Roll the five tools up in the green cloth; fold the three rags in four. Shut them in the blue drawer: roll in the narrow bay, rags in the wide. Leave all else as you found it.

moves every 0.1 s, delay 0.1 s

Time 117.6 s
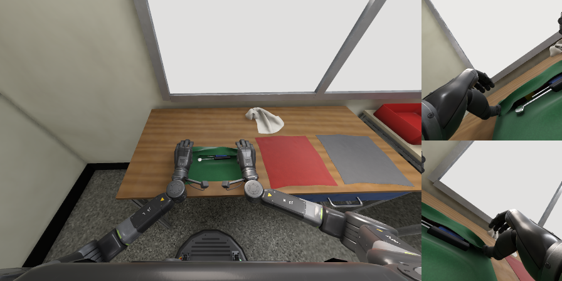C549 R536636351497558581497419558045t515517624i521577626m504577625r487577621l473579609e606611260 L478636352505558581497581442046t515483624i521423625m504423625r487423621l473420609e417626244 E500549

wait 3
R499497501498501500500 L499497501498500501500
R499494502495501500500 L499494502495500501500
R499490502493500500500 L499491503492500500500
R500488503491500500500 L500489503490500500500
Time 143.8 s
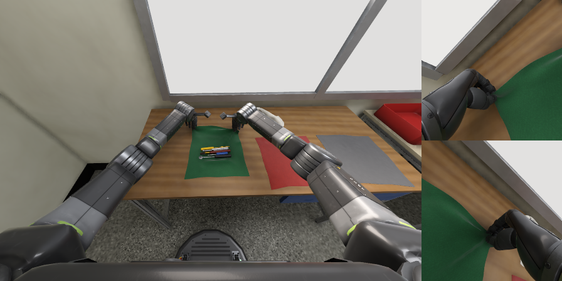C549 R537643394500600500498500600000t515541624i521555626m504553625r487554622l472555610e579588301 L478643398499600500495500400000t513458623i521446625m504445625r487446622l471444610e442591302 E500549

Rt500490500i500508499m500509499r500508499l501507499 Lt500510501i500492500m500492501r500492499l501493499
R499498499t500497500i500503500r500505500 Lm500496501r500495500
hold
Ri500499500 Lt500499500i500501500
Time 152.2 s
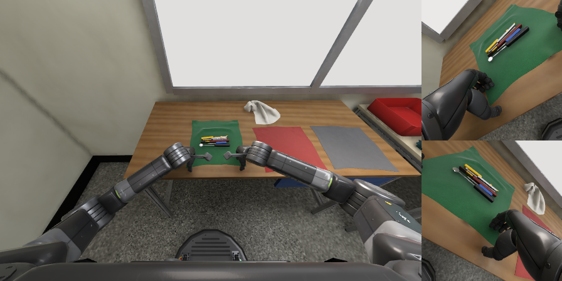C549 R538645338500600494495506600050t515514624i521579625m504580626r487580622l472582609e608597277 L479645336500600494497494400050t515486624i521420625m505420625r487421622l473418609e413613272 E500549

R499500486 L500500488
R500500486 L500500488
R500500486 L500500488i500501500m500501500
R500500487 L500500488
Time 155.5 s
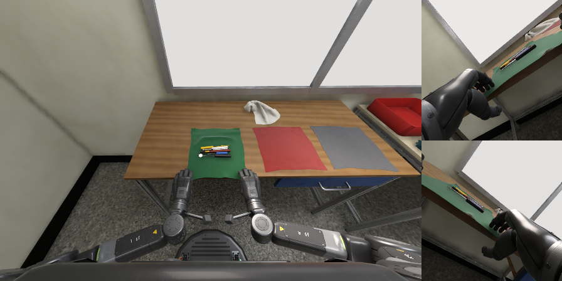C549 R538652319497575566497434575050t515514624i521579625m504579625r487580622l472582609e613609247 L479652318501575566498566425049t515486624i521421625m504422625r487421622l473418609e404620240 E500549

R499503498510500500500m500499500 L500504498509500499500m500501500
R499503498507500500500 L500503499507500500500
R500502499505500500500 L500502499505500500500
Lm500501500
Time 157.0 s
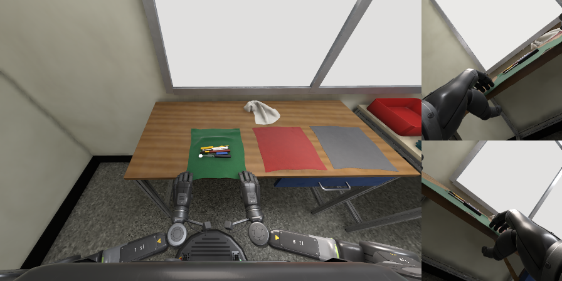C549 R538653319497564577497423564050t515514624i521580625m504579625r487580622l472582609e610612245 L479653318502564577498577436050t515486624i521420625m504420626r487421622l473418609e406621238 E500549

R500501501501500500500 L499501501500500500500
R500502501503500500500i501499500e498501503 L499502501503500500500
R500503500506500501500m500499501 L500502501507500500500m501502500
R500504499510500501500 L500503500510500499500
R500505498512500501500 L500504499512500499500i500501500
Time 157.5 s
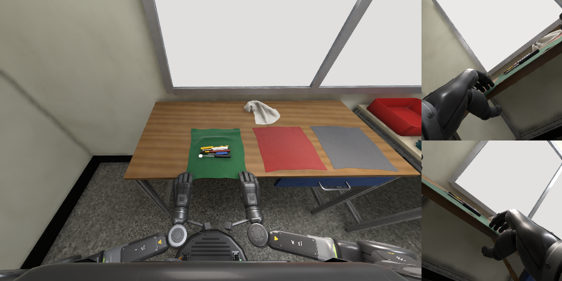C549 R538653319496559581498419559051t515514624i522580625m504580626r487580622l472582609e609614245 L478653318502559581498581441050t515486624i521420625m504421625r487421622l473418609e407622237 E500549

R500504499510500500500 L500504499510500499500
R499503500507500500500m500497499 L501502500507500500500m500502499
Ri499498500
R500501500501500500500 L500501500501500500500
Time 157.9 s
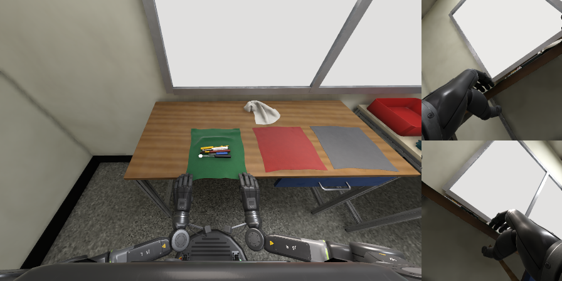C549 R538654318496548588498412548051t515514624i522580625m504581626r487580622l472582609e606616245 L479654318502548588499588452050t515486624i521420626m504420625r487421622l473418609e409623238 E500549

Rm500497499
Rm500497499 Lm499501500
L500500501
Rt500502500i500497500m500496499r500498500l500497500 Lt500498500i500503500m500503500r500502500l500502500
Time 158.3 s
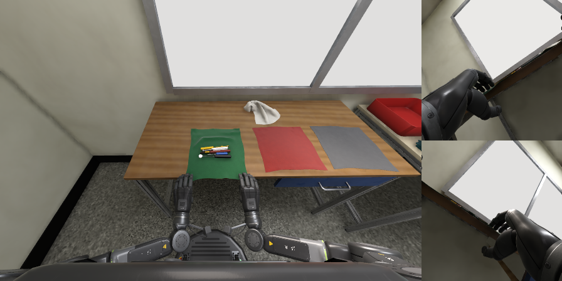C549 R538654318496547588498412547051t515514624i521580625m504580625r487580622l472582609e606616245 L479654318502547588499588453050t515486624i521420626m504420625r487421622l473418609e409623238 E500549

R499497501t500505500i500495500m500494500r500495500l500494500 L500497502t500495500i500505500m500505500r500505500l500505500
R499494502m500495500r500495500 L500494503i500505500r500505500l500505500
R499492503t500505500i500495500m500495500r500495500l500494500 L500492504t500495500i500505500m500505500r500505500l500505500
R500492504t500504500i500495500m500495500r500495500l500494500 L499492504t500496500i500506500m500505500r500505500l500505500e496498505
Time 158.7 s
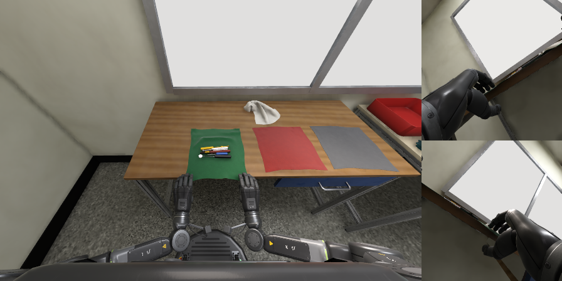C549 R538653318496547588498412547043t515518624i521576625m504576625r487576622l472577609e606615245 L479653318502547588499588453043t515482624i521424626m504424625r487425622l473423609e409623238 E500549

R500492503t500504500i500495500m500495500r500495500l500494500 L499492503t500496500i500506500m500505500r500505500l500505500
R500492503t500504500i500495500m500495500r500495500l500495500 L500492503t500496500i500506500m500505500r500505500l500505500
R499491503t500504500i500495500m500495500r500495500l500495500 L500492503t500496500i500506500m500505500r500505500l500505500
R499492503t500504500i500495500m500495500r500495500l500495500 L500492503t500496500i500506500m500505500r500505500l500505500
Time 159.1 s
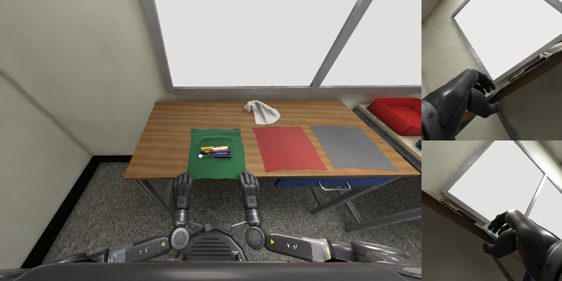C549 R538650319496547588498412547033t515522624i521570625m504570625r487570622l472570609e608614245 L479650319502547588499588453032t515477624i521431626m504430625r487431622l472429609e407622239 E500549

R499492503t500505500i500495500m500495500r500495500l500495500 L500492503t500495500i500506500m500505500r500505500l500505500
R499492503t499505500i500495500m500495500r500495500l500495500 L500492504t500495500i500506500m500505500r500505500l500505500
R500495503t499505500i500495500m500495500r500495500l500495500 L500494503t500495500i500506500m500505500r500505500l500505500
Rt500505500i500494500m500495500r500495500l500495500 Lt500495500i500506500m500505500r500505500l500505500
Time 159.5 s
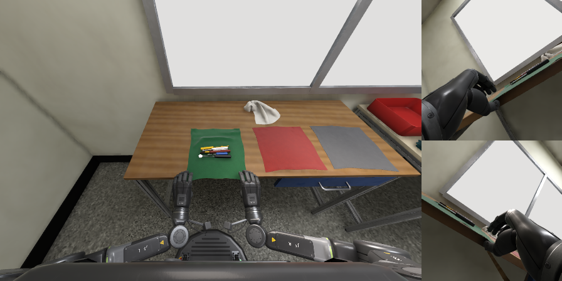C549 R537646320496547588498412547021t515528625i521564626m504564625r487563622l472563609e609614246 L479646320502547588499588453019t515472625i521438626m504436625r487437622l472435609e407622239 E500549

Rt500505500i500494500m500495500r500495500l501495500 Lt500495500i500506500m500505500r500505500l500505500
Rt500505500i500494500m500495500r500494500l501495500 Lt500495500i500507500m500505500r500506500l500505500
Rt500505500i500494500m500495500r500494500l500495500 Lt500495500i500507499m500505500r500506500l500505500
Rt500505500i500494500m500494500r500494500l500495500 Lt500494500i500507498m500505500r500506500l500505500
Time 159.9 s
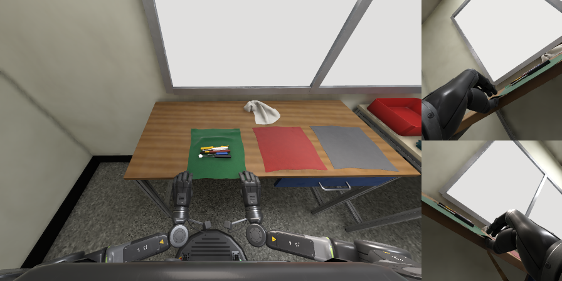C549 R537646321496547588498412547007t515534625i521556626m504557626r487556622l473556609e609614246 L479646320502547588499588453006t515466625i521447626m504443625r487444622l472442609e407622239 E500549

Rt500506500i500494500m500494500r500494500l500495500 Lt500494500i500505499m500505500r500506500l500505500
Rt500506500i500493499m500494500r500494500l500495500 Lt500493499m500505500r500506500l501505500
Rt500506500m500494500 Lt500491499m500505500l501505500
Rt500508499 Lt500491499m500505500
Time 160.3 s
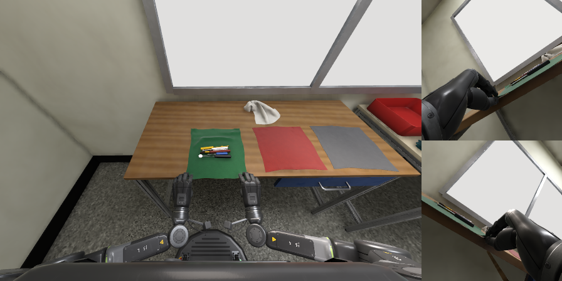C549 R537646321496547588498412547000t515538625i521552626m504551626r487549622l472551609e609614246 L479646320502547588499588453000t515463625i521451625m504449626r487451622l472448609e407622240 E500549

Ri500497499m500498499 Lt500491499
Rt501515495i499492497m500496498 Lt500492498m500502499
Rt502522491i498487495m501494496 Lt501483494i499508497m501504497
Rt503525489i498485494m501493496 Lt502474490i498514494m501507496
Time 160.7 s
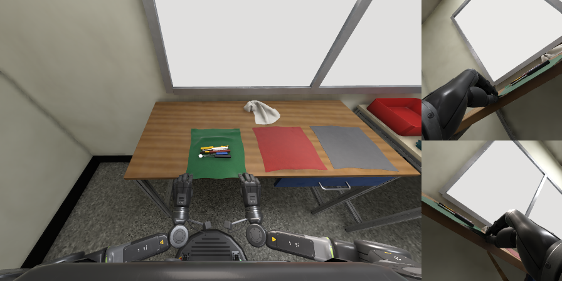C549 R537646321496547588498412547000t515540626i522552626m504548626r487547622l472549609e609614246 L479646320502547588499588453000t515461626i522449626m504452626r487453622l473451609e407622240 E500549

Lt503471489i498515494m501508496
hold
hold
hold
R500496502498500500500 L499496503498500500500
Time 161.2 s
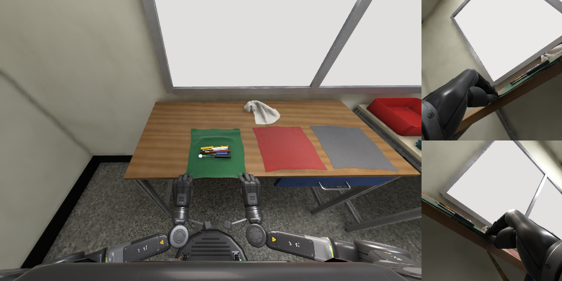C549 R537646321496547588498412547000t515542625i523549625m504548626r487547622l472549609e609614246 L479646320502547588499588453000t514459626i521450625m504452626r487453622l473451609e407622240 E500549

R500493503495500500500 L498493503496500500500
R500489504493501500500 L498488504494500500500
R500486504492501499500 L499486504492500501500
R500485506490500499500 L499485506489500501500
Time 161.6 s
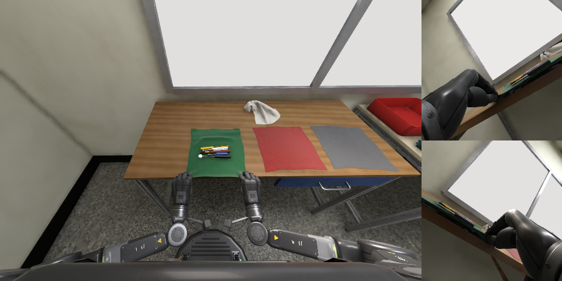C549 R537643321497554584499416554000t515542625i523549625m504548626r487547622l472549609e611612246 L479643321503554584499584446000t514459626i521450625m504452626r487453622l473451609e404621239 E500549

R500485509487500500500e508490510 L499486509487500500500
R500485512486501500500 L500486512486500500500
R500486514485500499500 L499486514485500501500
R500486515485500499500 L499486515485500501500
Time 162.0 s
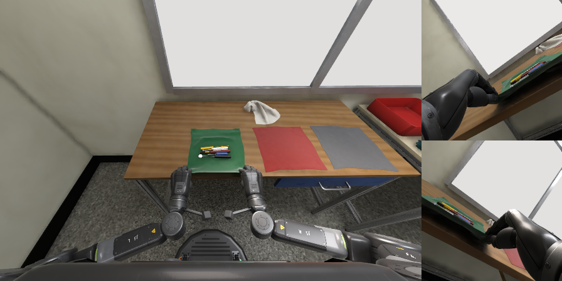C549 R537638325498569573498427569000t515543625i523549625m504548626r487547622l472549609e614608250 L479637324502569573498573431000t514458626i521450626m504452626r487453622l473451609e404620243 E500549

R501485515485500500500 L500486515485500500500
R501487516484500500500 L501487516485500500500e505497526
R500488517484500499500 L500488517484500501500e506496530
R500490519485500499500 L499490519484500501500e507495530
